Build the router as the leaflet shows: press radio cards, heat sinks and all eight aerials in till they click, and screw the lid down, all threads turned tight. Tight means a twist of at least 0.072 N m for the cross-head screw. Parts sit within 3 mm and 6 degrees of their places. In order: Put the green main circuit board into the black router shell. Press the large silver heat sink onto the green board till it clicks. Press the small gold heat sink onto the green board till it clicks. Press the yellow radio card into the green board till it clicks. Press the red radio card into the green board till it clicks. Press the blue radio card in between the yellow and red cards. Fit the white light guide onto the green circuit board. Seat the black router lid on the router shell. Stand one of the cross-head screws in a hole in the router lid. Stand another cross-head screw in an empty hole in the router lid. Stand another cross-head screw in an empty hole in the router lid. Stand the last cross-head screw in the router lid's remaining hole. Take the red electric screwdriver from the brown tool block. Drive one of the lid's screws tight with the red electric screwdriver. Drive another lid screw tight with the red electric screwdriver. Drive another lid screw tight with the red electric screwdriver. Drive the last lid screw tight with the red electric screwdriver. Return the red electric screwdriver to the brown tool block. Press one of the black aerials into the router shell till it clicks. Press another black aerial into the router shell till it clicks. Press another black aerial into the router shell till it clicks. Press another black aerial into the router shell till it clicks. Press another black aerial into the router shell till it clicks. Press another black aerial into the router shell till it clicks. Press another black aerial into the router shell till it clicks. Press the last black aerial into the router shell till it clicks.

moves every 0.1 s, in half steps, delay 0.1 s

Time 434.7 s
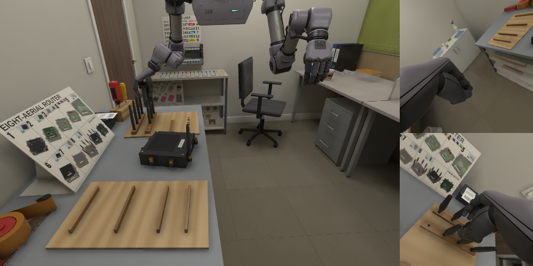C528 R430576507500600500400500495031t515524625i523570625m505570625r489540566l473538560e466538589 L597546435500600499528501596000t514461624i521452625m505451625r489449622l471448609e602546523

R500536500t500501500i500498500m500499500
R501552502t500505499l500500499
R501564502t500510498i500496499m500497499r500500498l500500498
R501568502t500502500i500498500m500498500r500500501l500499500
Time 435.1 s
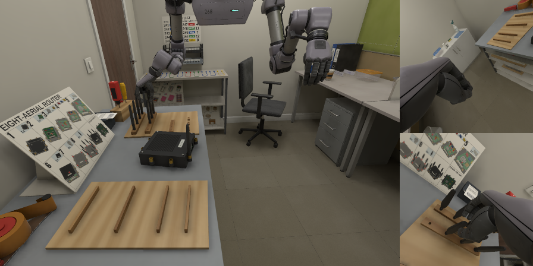C528 R430587507500600500400500495025t515528624i522568625m505569625r489540566l473538559e467538589 L597546435500600499528501596000t514461624i521452625m505451625r489449622l471448609e602546523

R498564501t500502500i500498500r500501500
R498546501t501509498i500494499m500495499r500501499l500500499
R500532500t500500501i500498500m500499500r500500501l500501500
R500516500t500501501i500496501m500496501r500499501
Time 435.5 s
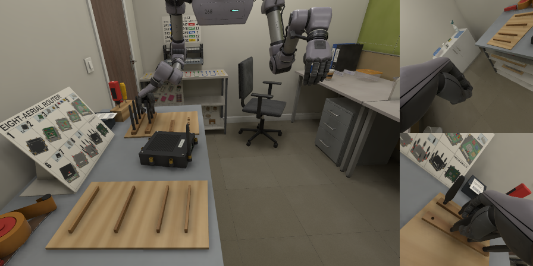C528 R430598507500600500400500495014t516535623i522563624m505565624r489541565l473538558e468538588 L597546435500600499528501596000t514461624i521452625m505451625r489449622l471448609e602546523

Rt499499501i500498501m500497501l500500501
R500500500t500503500i500495500
Rt500504500i499493500m500495500
Rt500504500m500495500
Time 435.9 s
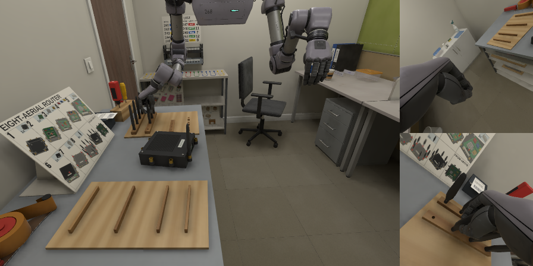C528 R430599507500600500400500495011t515534624i521559626m505561625r489540566l473538559e468538588 L597546435500600499528501596000t514461624i521452625m505451625r489449622l471448609e602546523

Rt500504500i499494500m500495500
Rt500499500i500500499m500495500 Li500498500
Rt501509497i499493497m500496498r500500499
Rt503523491i499487495m500491495r500500497l500500498
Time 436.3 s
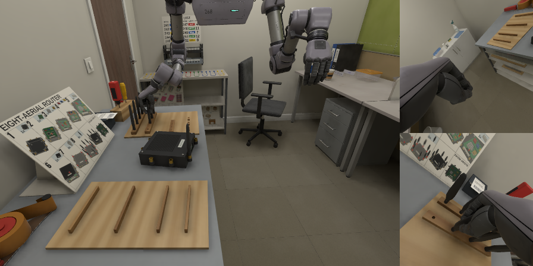C528 R430599507500600500400500495008t515534625i521556625m505557626r489540566l473538559e468538588 L597546435500600499528501596000t514461624i521452625m505451625r489449622l471448609e602546523

Rt505536483i498481492m500487492
Rt505536482i498480492m500485492r500500497l500500497
R500498500i498480491r500500497
R500484500r500500497l500500498
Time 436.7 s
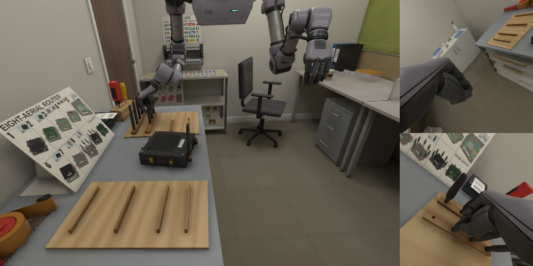C528 R430599507500600500400500495005t514537624i521556626m505556625r489540562l473538557e468538588 L597546435500600499528501596000t514461624i521452625m505451625r489449622l471448609e602546523

R500470500m500485491r500500497l500500498
R500466500r500500497l500500498
R500470500
R500484500r500501498l500501498
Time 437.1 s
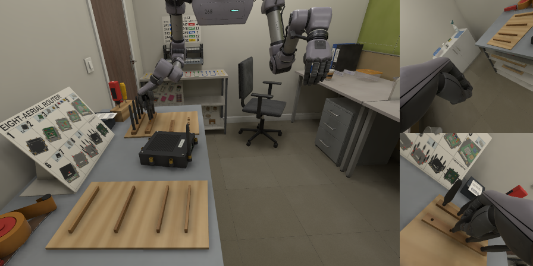C528 R430592507500600500400500495005t514537624i521556626m505556625r489540559l473538554e468538589 L597546435500600499528501596000t514461624i521452625m505451625r489449622l471448609e602546523

R500496500
hold
Rm500485492r500501499l500501498
R500498496500496500500
R508494477500486500500
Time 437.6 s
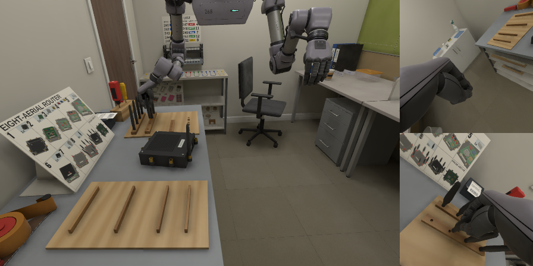C528 R430591507500600500400500494005t514537624i521556626m505556625r488541557l473539552e468538589 L597546435500600499528501596000t514461624i521452625m505451625r489449622l471448609e602546523

R518490454500470500500i498479490r500501499l500501499 Li500498500
R525484428500446500500
R527478411498426501500
R528476396497414499500
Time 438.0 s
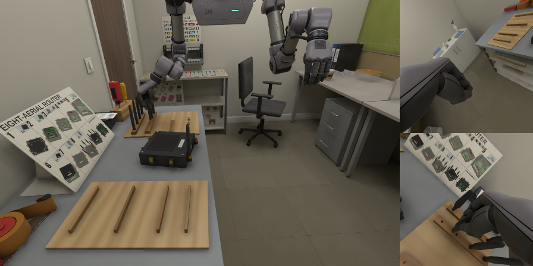C528 R434588494500600500407500464005t514537624i521556626m505556625r488542556l472540551e470541584 L597546435500600499528501596000t514461624i521452625m505451625r489449622l471448609e602546523

R531476390497410499500
R534474382497406499500
R536476378497406499500
R541478378496408497500
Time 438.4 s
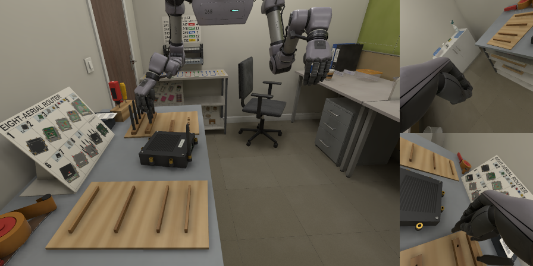C528 R441583470500600500451499413005t514537624i521556626m505556625r488542556l472540551e462546569 L597546435500600499528501596000t514461624i521452625m505451625r489449622l471448609e602546523

R544480379498410496500
R546484380499408498500
R549488380498408496500
R552494386498408496500
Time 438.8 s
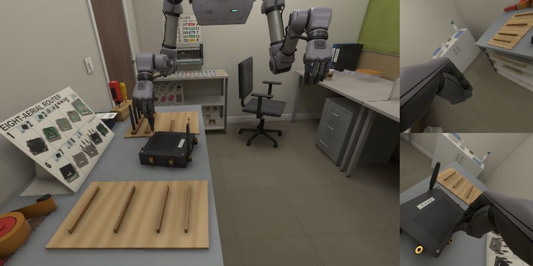C528 R451580443501600499519499402005t514537624i521556626m505556625r488542556l472540551e454548541 L597546435500600499528501596000t514461624i521452625m505451625r489449622l471448609e602546523

R553500396498408496500
R557506408500408496500 Li500498500
R556510415501408497500
R552516433501414497500
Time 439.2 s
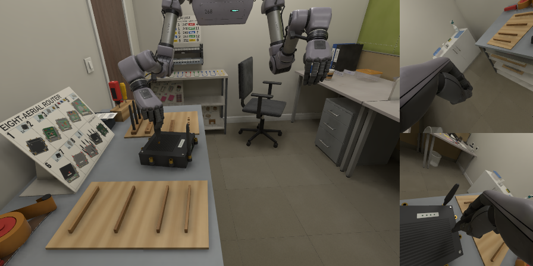C528 R463581421503600500578498437005t514537624i521556626m505556625r488542556l472540551e457540508 L597546435500600499528501596000t514461624i521452625m505451625r489449622l471448609e602546523

R547522452501424497500
R530526475499448498500
R513524491499472498500
R504516500500488500500
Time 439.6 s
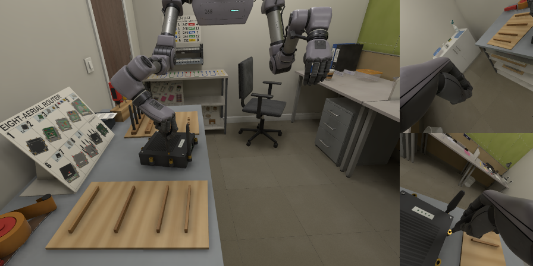C528 R472586412504600502598497481005t514537624i521556626m505556625r488542556l472540551e463528489 L597546435500600499528501596000t514461624i521452625m505451625r489449622l471448609e602546523

hold
hold
hold
R498516501
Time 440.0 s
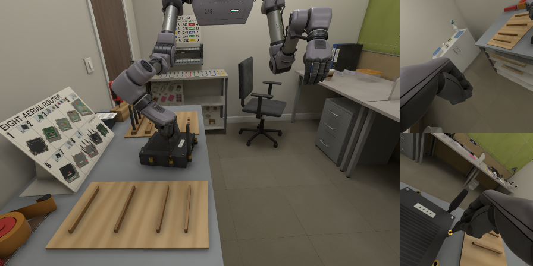C528 R472587412503600502599497484005t514537624i521556626m505556625r488542556l472540551e463528488 L597546435500600499528501596000t514461624i521452625m505451625r489449622l471448609e602546523

R498528501499502498500 Li500498500
R501528502
R500522500
R499520503
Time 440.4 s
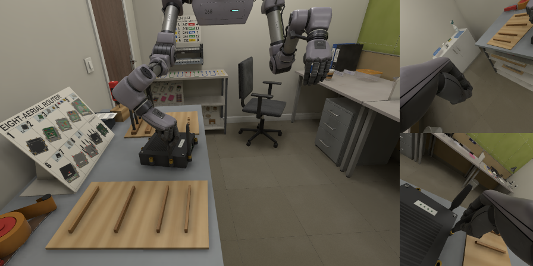C528 R472593412504600502598496483005t514537624i521556626m505556625r488542556l472540551e463527488 L597546435500600499528501596000t514461624i521452625m505451625r489449622l471448609e602546523

R498518505
R499522512
R500526516
R499526514
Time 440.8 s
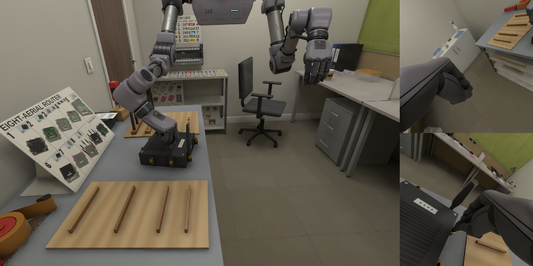C528 R472594412504600501598496483004t514537624i521556626m505557625r488542556l472540551e463528488 L596546435500600499528501596000t514461624i521452625m505451625r489449622l471448609e602546523

hold
Li500498500
R500524516
hold
hold
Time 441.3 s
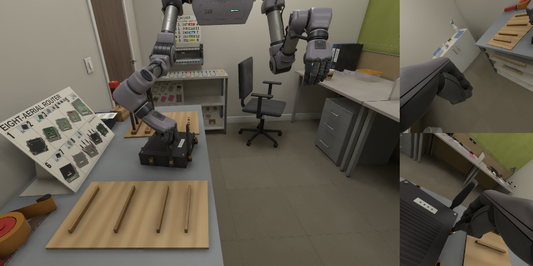C528 R472594412504600501598496483004t514537624i521556626m505557625r488542556l472540551e463528488 L596546435500600499528501596000t514461624i521452625m505451625r489449622l471448609e602546523

R499512507
R501502502t504526489i499484494m500488494
R500502500t501509497i500494498m500496498
Rt500499500i500501500m500501500
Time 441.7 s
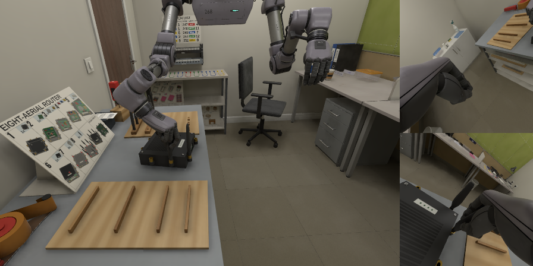C528 R472593412504600502598496483005t514537624i521556626m505557625r488542556l472540551e463527487 L597547435500600499528501596000t514461624i521452625m505451625r489449622l471448609e602546523

Li500498500
Ri500501500
Rt500500499m500501500
Rt500498500i500502500m500503500
Rt500494500i501509499m500507500r500499503l500499502
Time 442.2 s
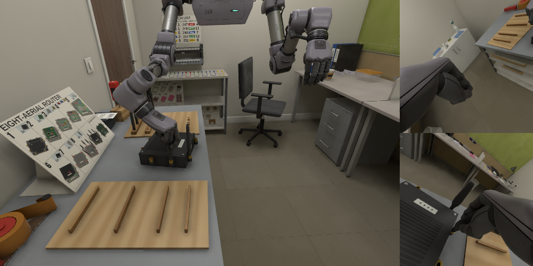C528 R472594412504600502598496483009t515534624i521558626m505559625r488542556l472540551e463527487 L597546435500600499528501596000t514461624i521452625m505451625r489449622l471448609e602546523

Rt500493500m500507500r500499505l500499504
Rt500496500i501505499m500504500r500499505l500499504
R500496500m500501500r500499506l500499505 Li500498500
R500476500i500499500m500499500r500499505l500499504
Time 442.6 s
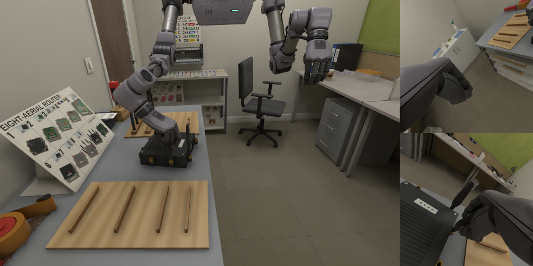C528 R472594412504600502598496483023t514528624i522566625m505566625r488541561l473539554e463527487 L597546435500600499528501596000t514461624i521452625m505451625r489449622l471448609e602546523

R500456500i500499500l500499504
R500442500
R500436500500502500500t501498500i500501500m500502500r500500501
R497432504500510500500
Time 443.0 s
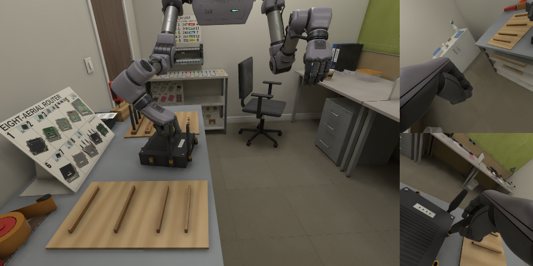C528 R472583412504600501598496483022t514529624i522565625m505565625r489540565l473538559e462529490 L597546435500600499528501596000t514461624i521452625m505451625r489449622l471448609e602546523

R492430511501522502500t500497500i500503500m500503500 Li500498500
R484438529503548501500t500496500i500504500m500504500
R473444547502572499500m500503500
R464460563500584500500
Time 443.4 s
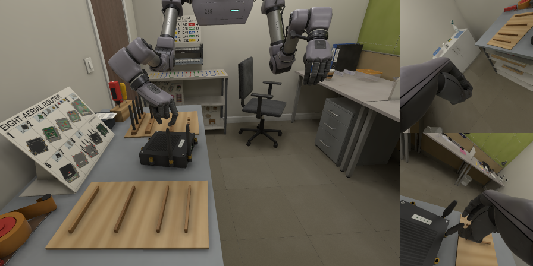C528 R469568416503600501590497457029t515525624i522569625m505569625r489540566l473538559e458538504 L597546435500600499528501596000t514461624i521452625m505451625r489449622l471448609e602546523

R458474570500588500500
R452488579500592500500 Li500498500
R444502582501592502500
R440516587501592502500
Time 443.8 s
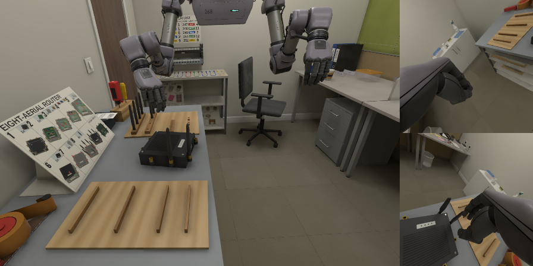C528 R459563432502600498543498410031t515524624i523570625m505570625r489540566l473538559e455547531 L597546435500600499528501596000t514461624i521452625m505451625r489449622l471448609e602546523

R435524590500592500500
R428532594501590502500
R423538596504590503500 Li500498500
R423538596503592501500
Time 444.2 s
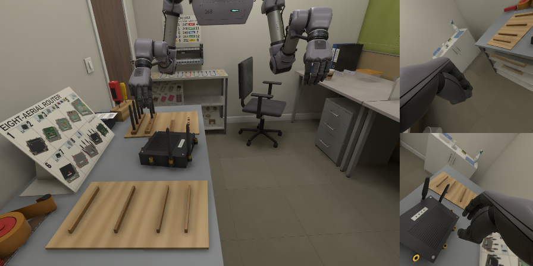C528 R444569452501600498476498403031t515524624i523570625m505570625r489540566l473538559e455547556 L597546435500600499528501596000t514461624i521452625m505451625r489449622l471448609e602546523

R420536596501594502500
R421530590502592504500
R425524584504590503500
R430512577503586501500
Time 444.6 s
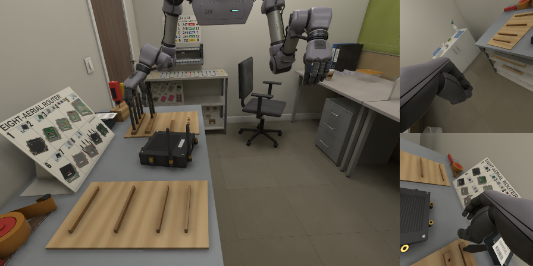C528 R427575473501600498419500441032t515524624i523570625m505570625r489540566l473538559e451544569 L597546435500600499528501596000t514461624i521452625m505451625r489449622l471448609e602546523

R434504572503582501500 Li500498500
R449502557504562503500
R465502540504538503500
R480502522503518501500
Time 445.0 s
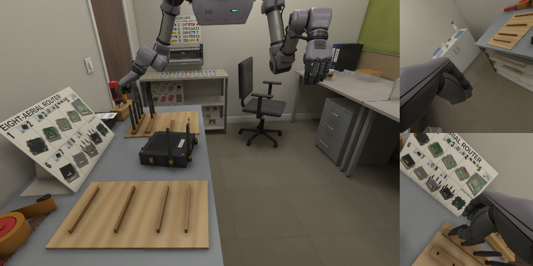C528 R415576486500600499401500490032t515524624i523570625m505570625r489540566l473538559e441539571 L597546435500600499528501596000t514461624i521452625m505451625r489449622l471448609e602546523

hold
Li500498500
hold
R500504500
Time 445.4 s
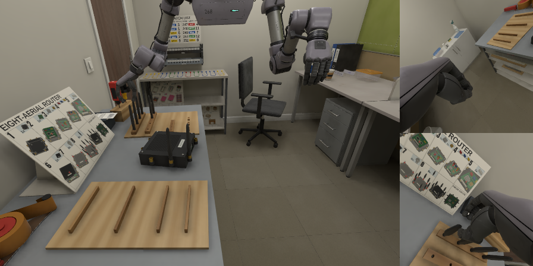C528 R414576488500600500400500494032t515524624i523570625m505570625r489540566l473538559e439539571 L597546435500600499528501596000t514461624i521452625m505451625r489449622l471448609e602546523

R500518500
R502534499502500499500t500501500i500499500m500499500
R502552499t500502500 Li500498500
R500562500t501509499i500496499m500496499r500500498l500500499
